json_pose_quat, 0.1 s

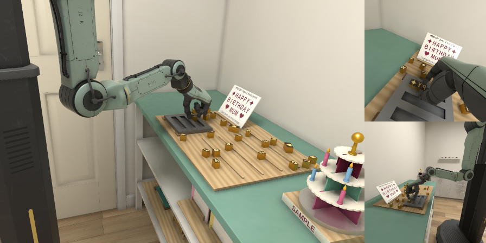R 578 28 48, 16 23 -96, 91 -42 5, 11, tips 19 35 148, 21 78 150, 9 52 81, -13 49 73. Base. Camera -246 -674 452, 68 63 -38, 70 -71 6
{"arm": {"position": [0.578, 0.028, 0.048], "rotation": [0.053, -0.833, -0.535, -0.131], "gripper": 0.011, "thumb": [0.019, 0.035, 0.148], "index": [0.021, 0.078, 0.150], "middle": [0.009, 0.052, 0.081], "ring": [-0.013, 0.049, 0.073]}, "base": [0.000, 0.000, 0.000]}

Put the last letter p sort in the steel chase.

{"arm": {"position": [0.577, 0.028, 0.049], "thumb": [0.020, 0.036, 0.149], "middle": [0.007, 0.053, 0.084], "ring": [-0.013, 0.048, 0.077]}}
